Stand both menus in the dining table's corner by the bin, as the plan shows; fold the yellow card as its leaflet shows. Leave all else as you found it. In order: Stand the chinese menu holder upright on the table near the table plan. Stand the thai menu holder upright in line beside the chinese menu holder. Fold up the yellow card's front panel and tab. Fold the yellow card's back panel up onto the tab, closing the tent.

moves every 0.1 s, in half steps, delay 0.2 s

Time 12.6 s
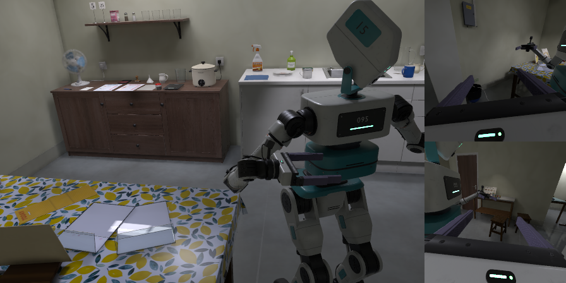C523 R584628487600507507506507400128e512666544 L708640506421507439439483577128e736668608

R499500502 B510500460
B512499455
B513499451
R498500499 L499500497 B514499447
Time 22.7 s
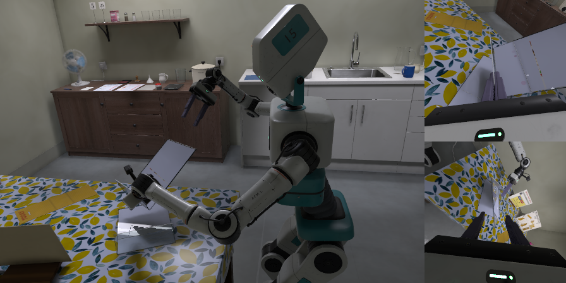C523 R466623603455565438434429473060e547630666 L419677533475563574571460558001e499650446

L521496514
hold
hold
R484526477501502498500 L502496501509500498500
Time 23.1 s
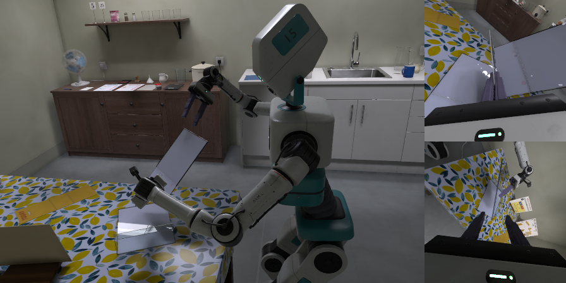C523 R466623603459566437441428464060e545629665 L429676539489557582573449545001e500654448

R466552451501502498497 L502494501511500497500
R462560444 L500498500507498496500
R468552452
R475542462
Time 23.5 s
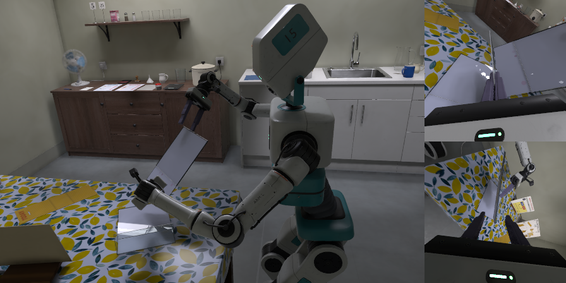C523 R461630597459567438439429464060e542632663 L429676539489554584573447543001e501655447

R481532470
R490518485502500501479
R497504495
hold
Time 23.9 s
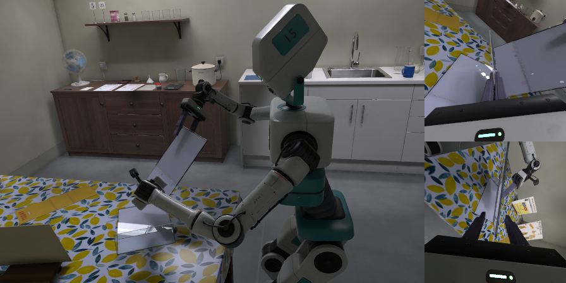C523 R456639589459567438440429463036e538637658 L429676539489554584573447544001e501655447

R500500500500502500464
hold
hold
hold
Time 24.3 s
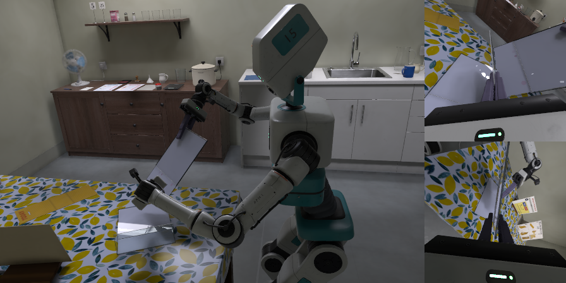C523 R456638589458567439439429464006e538637658 L430676539489554583573447544002e501655447

hold
hold
L500496500502500499520
hold
hold
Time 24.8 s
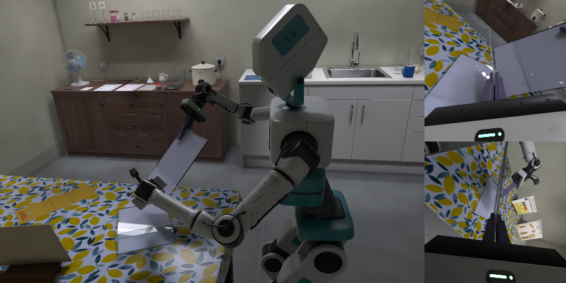C523 R455638589458566438440429464004e539637658 L429676539489554583573447544001e501655447

R502500501
hold
hold
L504488478500500500510
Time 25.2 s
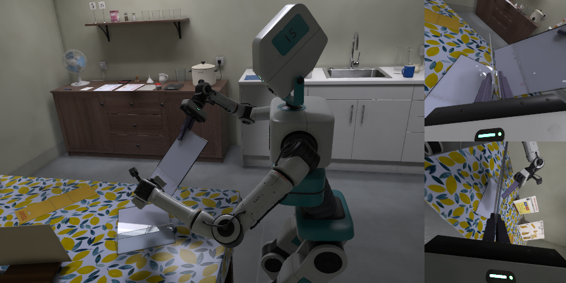C523 R456639589459568440439430463004e538636658 L429675539489554584573447543021e501655447

R500496500495498503500 L508460440
R500494494496498501500 L514440413498500501509
R498492485498500499500 L517432409495502505500
R491486464501504496500 L520424422490506514503
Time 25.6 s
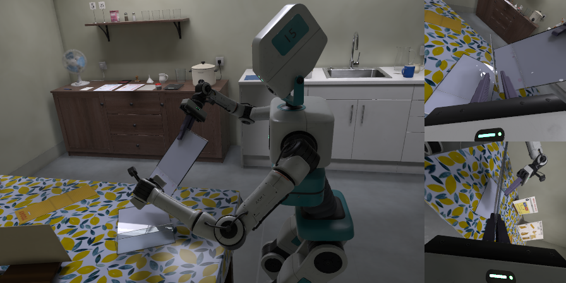C523 R456639589459567439440429463004e538636658 L430669531489554584573447544040e502653443

R485478436502508492500 L523412438483508524500
R479472417503510488500 L529404448479510531503
R479468411503508488500 L530402452478510535500
R478468409501508490500 L530402452476510535503
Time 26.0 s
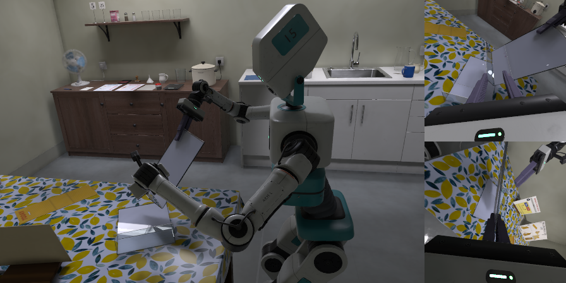C523 R453636579460572443434434463004e531633654 L435651515484560578581462545047e506644431

R478468409501510490500 L530402452476510535500
R480468409503510488500 L528400452478512535504
R480468409503510488500 L528400452478512533500
R478470409503510490500 L527400454476510533503
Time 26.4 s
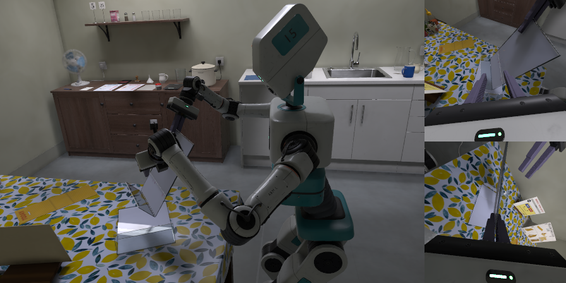C523 R448629559464578449425443466004e516623639 L442630504472567568590494543054e508632424

R477470411503512490500e469454408 L527400454476510535500
R479470411503510490500e475452402 L527398454476510535503e492454500
R479468411503510490500 L528398452478510535500e494452500
R482476431500508492500 L522422465482508526500
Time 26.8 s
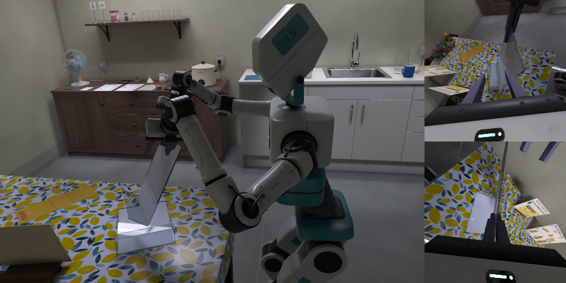C523 R444623539468584456417453470004e506611618 L448607494458570559590526534060e508621421

R491486466 L511462482
hold
L499502504500500500500
hold
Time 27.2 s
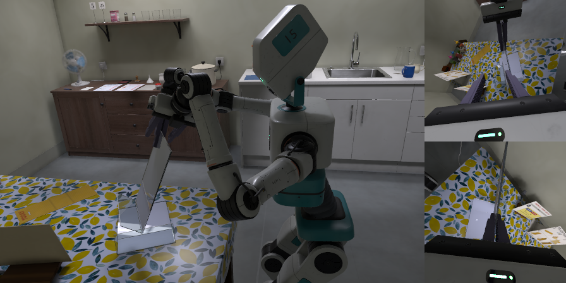C523 R441620527471586459414458473004e505601600 L451594487450568554587542527059e507613421

R502498499498500501500
hold
hold
R498496501496500501500 L527528522499500502500e520508481
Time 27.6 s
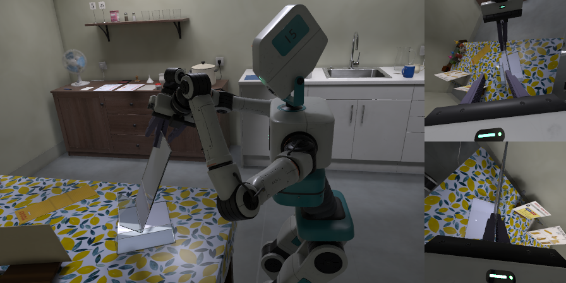C523 R441620527471586458414457473004e505602601 L451594488450568554587542527059e507613421

R496494499 L546554542
L523562550
R498496499498502501500 L486562550
L466562549
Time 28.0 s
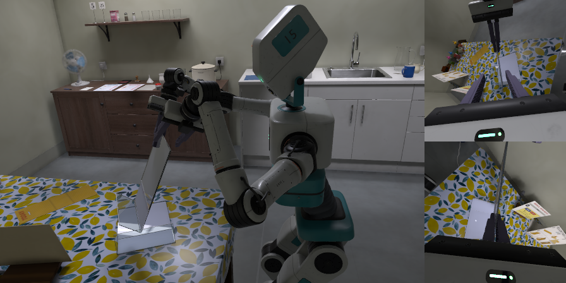C523 R441619527471586457414457473004e505602601 L457603495449568553586544527059e512617418

R498500501498500501500 L462556546498502499476
L467546536
L474534526
L488518513
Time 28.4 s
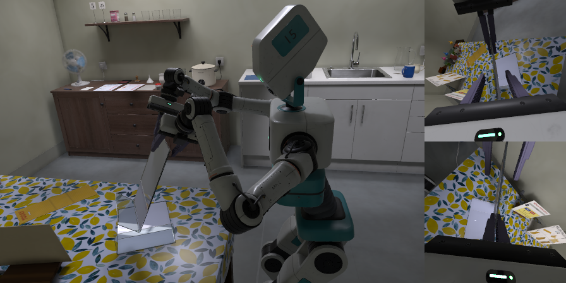C523 R440620527470585457414457474004e505602601 L450615504450569553586543526059e509621420

hold
hold
L500498500502498501464
hold
